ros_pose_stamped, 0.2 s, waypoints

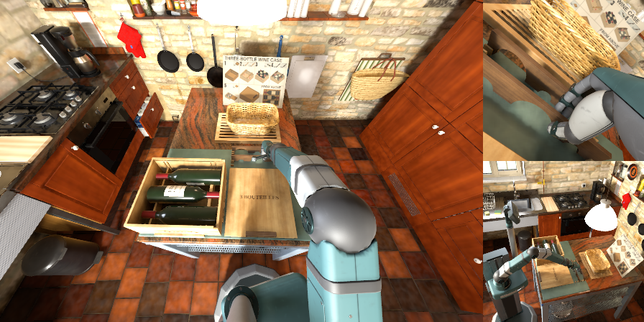R 198 689 977, -3 10 -99, 28 96 9, 17, tips 15 31 124, 21 63 125, 5 62 125. Base. Head 75 55. Camera -41 243 1642, 15 55 -82, 97 -26 0
pose: {position: {x: 0.1976, y: 0.6892, z: 0.9769}, orientation: {x: -0.141, y: -0.989, z: -0.047, w: 0.020}}
gripper: {position: 0.0167}
thumb: {thumb_x: 0.0152, thumb_y: 0.0307, thumb_z: 0.1243}
index: {index_x: 0.0209, index_y: 0.0627, index_z: 0.1255}
middle: {middle_x: 0.0045, middle_y: 0.0622, middle_z: 0.1250}
base: {forward: 0.0000, left: 0.0000, turn_left: 0.000}
head: {pan: 1.307, tilt: 0.961}

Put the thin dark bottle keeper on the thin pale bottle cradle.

pose: {position: {x: 0.1973, y: 0.6893, z: 0.9768}, orientation: {x: -0.140, y: -0.989, z: -0.048, w: 0.021}}
gripper: {position: 0.0117}
thumb: {thumb_x: 0.0152, thumb_y: 0.0357, thumb_z: 0.1243}
index: {index_x: 0.0209, index_y: 0.0577, index_z: 0.1255}
middle: {middle_x: 0.0046, middle_y: 0.0582, middle_z: 0.1250}
head: {pan: 1.304, tilt: 0.960}
